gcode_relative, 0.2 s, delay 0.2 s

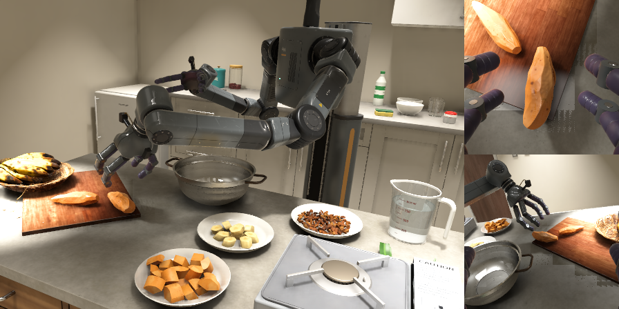R 538 -83 318, 63 77 -7, 76 -63 -15, 151, tips 22 -87 176, 22 87 176, -22 87 176, -22 -87 176. L 790 291 128, 25 -53 -81, -90 -43 0, 85, tips 22 53 176, 22 -52 176, -22 -52 176, -22 52 176. Camera 886 1346 516, -36 -89 -30, -93 36 5

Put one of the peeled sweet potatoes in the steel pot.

T1 G91 G1 X0.0 Y0.1 Z0.0
T2 G91 G1 X4.7 Y-1.9 Z-20.4 A0.0 B0.1 C3.2 S67.7
T2 M100 (thumb) 0.0 -6.7 -1.0
T2 M100 (index) 0.0 10.2 -1.0
T2 M100 (middle) 0.0 10.2 -1.0
T2 M100 (ring) 0.0 -10.2 -1.0
